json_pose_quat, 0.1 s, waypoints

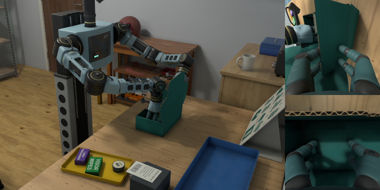R 517 -69 17, 0 0 -100, -3 100 0, 69, tips 18 -42 131, 19 43 131, -19 43 131, -19 -43 131. L 549 84 121, 2 -65 -76, -2 76 -65, 26, tips 19 22 131, 19 -20 131, -19 -21 132, -19 22 131. Base. Camera 1129 -1275 798, -45 79 -42, 86 51 3
{"right": {"position": [0.517, -0.069, 0.017], "rotation": [0.001, 0.014, -1.000, -0.001], "gripper": 0.069, "thumb": [0.018, -0.042, 0.131], "index": [0.019, 0.043, 0.131], "middle": [-0.019, 0.043, 0.131], "ring": [-0.019, -0.043, 0.131]}, "left": {"position": [0.549, 0.084, 0.121], "rotation": [0.006, -0.011, 0.937, -0.349], "gripper": 0.026, "thumb": [0.019, 0.022, 0.131], "index": [0.019, -0.020, 0.131], "middle": [-0.019, -0.021, 0.132], "ring": [-0.019, 0.022, 0.131]}, "base": [0.000, 0.000, 0.000]}

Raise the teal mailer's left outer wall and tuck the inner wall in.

{"right": {"position": [0.517, -0.069, 0.009], "rotation": [0.003, 0.013, -1.000, 0.004], "gripper": 0.075, "thumb": [0.018, -0.044, 0.132], "index": [0.019, 0.048, 0.131], "middle": [-0.019, 0.043, 0.132], "ring": [-0.019, -0.042, 0.132]}, "left": {"position": [0.550, 0.077, 0.109], "rotation": [0.005, -0.011, 0.916, -0.402], "gripper": 0.095, "thumb": [0.019, 0.062, 0.129], "index": [0.019, -0.062, 0.128], "middle": [-0.019, -0.061, 0.129], "ring": [-0.019, 0.063, 0.128]}}
